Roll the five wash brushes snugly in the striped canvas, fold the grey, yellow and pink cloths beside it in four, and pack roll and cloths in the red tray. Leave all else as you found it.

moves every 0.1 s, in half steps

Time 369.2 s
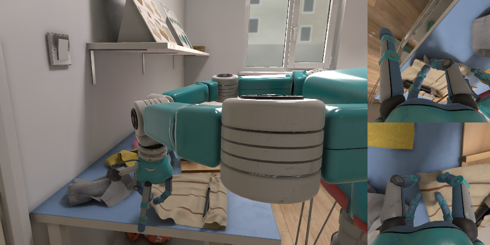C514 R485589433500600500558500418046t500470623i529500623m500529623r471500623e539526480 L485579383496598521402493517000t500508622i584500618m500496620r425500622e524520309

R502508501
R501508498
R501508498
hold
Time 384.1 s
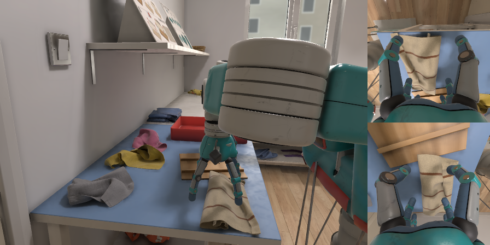C514 R528573423500600500557500418092t500447623i552500623m500552623r448500623e544514495 L521572385500600500418500442121t500568625i567500625m500433625r433500625e525508313

R500514489 L501514507i498500499
R500514489m500502500r498500500 L502514505t500498498i499500498m500500498r500500498
R500514489t500499500 L504512506t500497500i498500499m500502499r502500499
R500514489t500498500i502500500 L503514508t500496500i496500499m500504499r503500499
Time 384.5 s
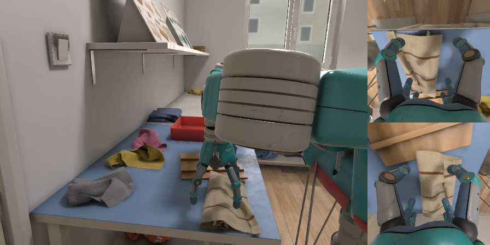C514 R528577421500600500557500418095t500446623i554500623m500554624r446500623e543516493 L522576386500600500418500442115t500564623i563500623m500436623r436500623e524510315

R500514489r499500500 L501514507t500496500i496500500m500504500r504500500
R500514489499500502500m500502500r498500500 L502514505502500501500t500496500i495500500m500505500r505500500
R500514489 L504514506i495500500m500505500r505500500
R500514489 L504514506t500498500i495500500m500505500r505500500
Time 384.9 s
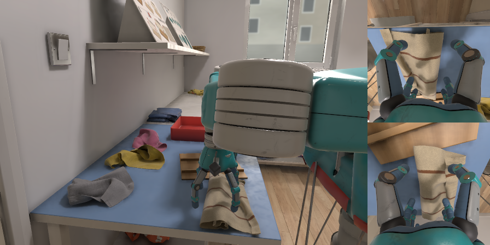C514 R528581419500600500557500418098t500445623i555500624m500555624r445500623e542518491 L522579388500600500418500442105t500560623i558500623m500442623r441500623e523513316

R501514494 L502514505t500498500i497500500r504500500
R501516498 L502514501t500497500m500502500
R503516499 L502516501r501500500
R503516499 L502516501t500497501i493500501m500507501r507500501
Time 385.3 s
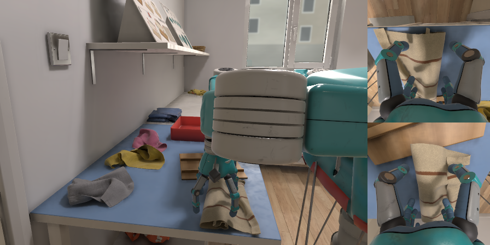C514 R528584418500600500557500418098t500445623i555500624m500556624r444500623e542521490 L522583388500600500418500442100t500557623i556500623m500444623r444500623e523515317

R500516500 L502516501t500498500i499500500m500501500r501500500
R500516500 L501516498t500497500i495500500m500505500r505500500
R503516499 L501516498t500500499i503500500m500497500r497500500
R503514499 L503514499e499502502
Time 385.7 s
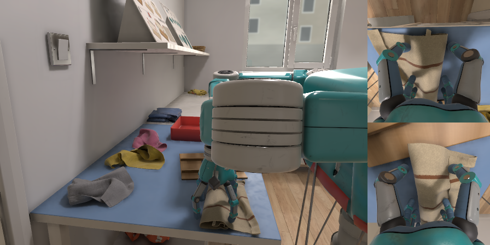C514 R528589418500600500558500418098t500445623i555500624m500556624r444500623e541523489 L522587388500600500418500442095t500555623i553500623m500447623r447500624e523517317

L502508501t500501500m500497500r497500500
R500500500
hold
hold
R503490499 L503496499
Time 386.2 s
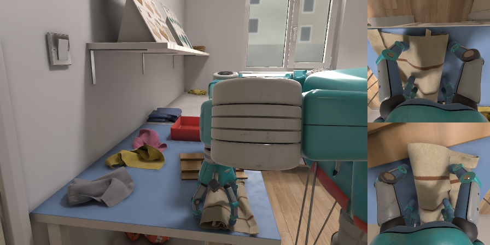C514 R528589418500600500558500418098t500445623i555500624m500556624r444500623e541524489 L522588388500600500418500442098t500556623i555500624m500444623r445500623e523517318

R503486499t500503500i498500500m500497500r503500500 Lt500498500i498500500m500502500r502500500
R501486498t500505500i496500500m500496500r505500500 Lt500494500i495500500m500505500r505500500
R498490499t500504500i498500500m500498500r502500500 L502498501t500496500i498500500m500502500r502500500
R496494498t500503500i496500500m500496500r504500500 L501498503i498500500m500503500r503500500
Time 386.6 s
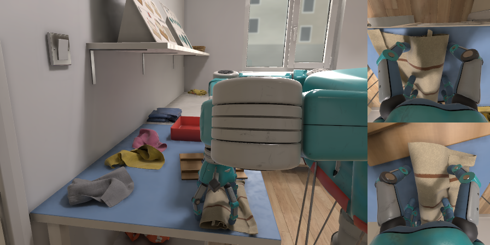C514 R527587418500600500558500418091t500448623i553500623m500553624r447500623e541523489 L522588388500600500418500442091t500551623i553500624m500447623r447500623e523517317

R496498498t500501500i497500500m500496500r504500500 L501498503t500496500i494500500m500506500r506500500
R498504499t500502500i493500500m500493500r507500500
R500506500t500500499i500500499m500500499r500500499 Lt500496500i494500500m500506500r506500500
R503506499t500503500i494500500m500495500r505500500 L499496502t500496500i495500500m500505500r505500500
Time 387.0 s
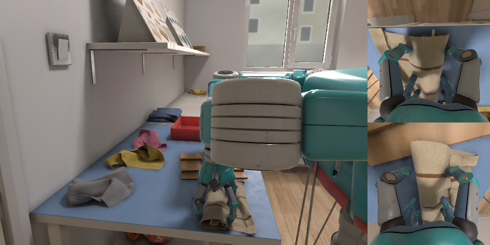C514 R527588418500600500558500418085t500450623i548500623m500548623r452500623e541524489 L522588388500600500418500442082t500548623i548500624m500453623r453500623e522517318

R503504499t500501500i501500500m500501500r499500500 Lt500495500i495500500m500505500r505500500
R502502501i495500500m500495500r505500500 L500498500m500505500r505500500
Ri502500500m500501500r498500500 Lt500495499i495500499m500505499r505500499
hold
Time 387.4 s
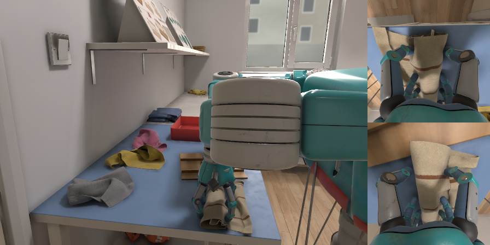C514 R527589418500600500558500418082t500451623i546500623m500546623r454500623e541524489 L521588388500600500418500442072t500543623i543500623m500458623r458500623e522517318

Rt500502500i501500500m500501500r499500500 Lt500497500
Rt500504500i493500500m500493500r507500500 Lt500500501i501500500m500499500r499500500
R501498498t500502500i499500500m500499500r501500500 Lt500504501i503500501m500496501r496500501
Rt500504500i494500500m500494500r506500500 Lt500506500i505500500m500494500r495500500
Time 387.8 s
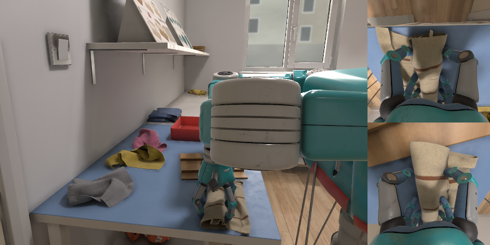C514 R527589418500600500558500418078t500454623i544500623m500545623r456500623e541524489 L521588388500600500418500442070t500542623i542500623m500458623r458500623e522517318

Rt500499500i502500500m500502500r498500500 Lm500495500r495500500
R502498501t500499500 Li503500500m500497500r497500500
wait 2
Rt500501500i499500500m500499500r501500500 Lt500499500i499500500m500501500r501500500
Rt500505499i493500499m500493499r507500499 Lt500495500i493500500m500507500r507500500
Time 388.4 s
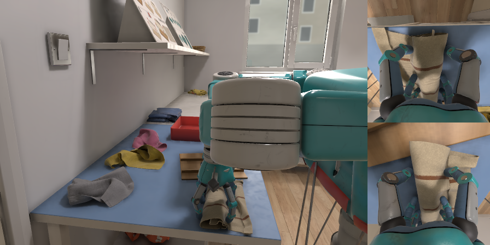C514 R527590418500600500558500418079t500453623i546500623m500546623r454500623e541524489 L521588388500600500418500442080t500546623i547500623m500453623r453500623e522517318

Rt500503500i497500500m500497500r503500500 Lt500494500i492500500m500508500r508500500
Rt500503500i496500500m500495500r505500500 Li492500499m500508499r508500499
Rt500506499i493500499m500492499r507500499 Lt500494499i492500499m500508499r507500499
Rt500506499 Lt500494499i493500499m500507499r508500499
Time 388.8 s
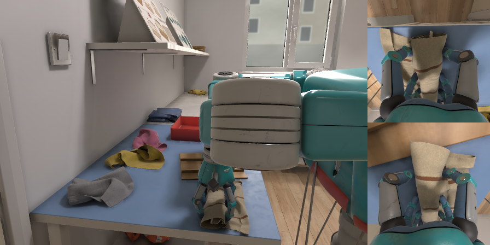C514 R527589418500600500558500418070t500458623i541500623m500541623r460500623e541524489 L521588388500600500418500442066t500540623i540500623m500461623r460500623e522517318

Rt500506499i493500499m500492499r507500499 Li493500499
Rt500505500i494500499m500492499r506500499 Lt500495500i493500499m500505500r508500499
Ri494500499r507500499 Li493500499m500506500r508500499
Rt500503500m500492499 Li492500499
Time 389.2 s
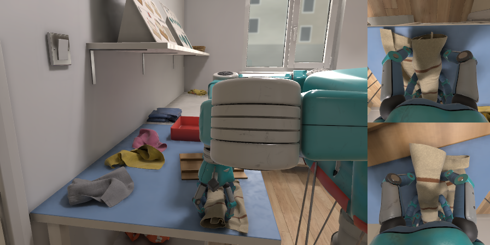C514 R527589418500600500558500418060t500464622i535500622m500537623r464500622e541524489 L521588389500600500418500442062t500538623i539500623m500463623r460500623e522517318

Rt500503500i495500500r507500500 Lt500495499m500506499r509500499
Rt500502500i497500500m500494499r505500500
Rt500501500i498500501m500495500r504500500
Rt500499501i501500501m500498501r501500501
Rm500498500r501500500 Lm500506499
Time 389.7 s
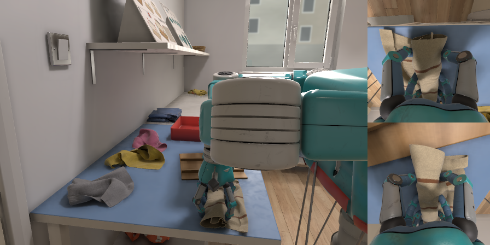C514 R527589418500600500558500418059t500465623i534500623m500537623r464500623e541524489 L521588389500600500419500442061t500538623i539500623m500463623r460500623e522517318

Rm500497500
hold
hold
hold
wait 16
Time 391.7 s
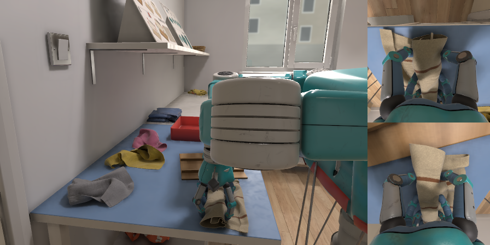C514 R527589418500600500558500418061t500464624i535500623m500538623r463500623e541524489 L521588388500600500419500442060t500537623i538500623m500463623r461500623e522517318

hold
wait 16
R500498500t500504499i494500499m500491499r508500499 L503498499498502499500
Rt500505498i493500498m500490498r509500498
hold
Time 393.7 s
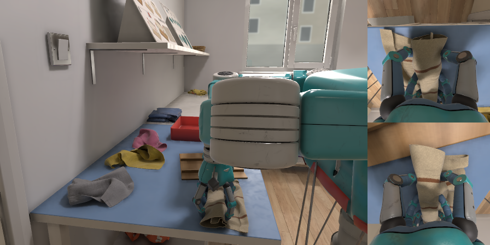C514 R527589418500600500558500418058t500466623i534500623m500537623r465500623e541524489 L521588388500600499418500442060t500537623i539500623m500463623r460500623e522517318

R500498500503500499500t500504499i493500499m500490498
Rr508500499 L503500499
L503498499
R499494502 L503494499
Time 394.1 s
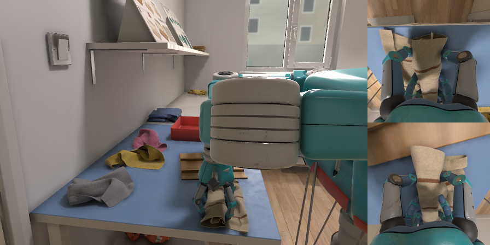C514 R527589418501600501558500418057t500467622i533500623m500537623r466500623e541524488 L521588389500600500418500442061t500537623i539500623m500463623r460500623e522517318

R499490502 L501490498
R497486501m500490498 L498486499
R497484501t500503499 L498484499
R499484502i495500498r508500498 L500484500
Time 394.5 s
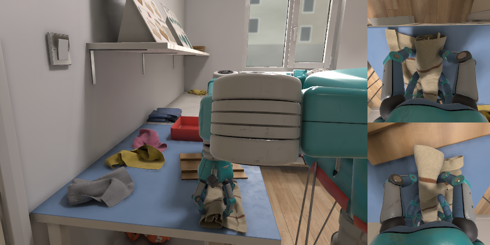C514 R526587418500600501558500418053t500468622i529500622m500534623r467500623e541523488 L521586388500600500418500442057t500535622i537500623m500465623r462500623e522516318

R499486502t500503499i496500499m500490498 L500486500t500496500i492500499m500506499r509500499
R499486502t500503500r507500498 L498486499t500497500r509500499
R498484499m500493499r505500499 L498484499t500497500i493500499m500505499
R500484500t500501501i500500501m500496500r503500500 L499484502t500497500i494500499m500505499r507500499
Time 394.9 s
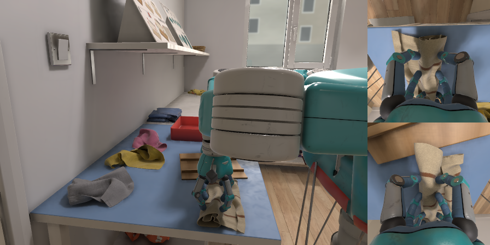C514 R526584418500600501558500418042t500472622i526500621m500527622r473500622e541522488 L521583388500600499418500443048t500531622i530500622m500470622r470500622e523515318

R500486500 L499486502t500502501i503500501m500497501r497500501
Rt500496501i506500501m500506501r494500501 Lr496500501
Ri506500501m500506501r494500501
Rm500505501
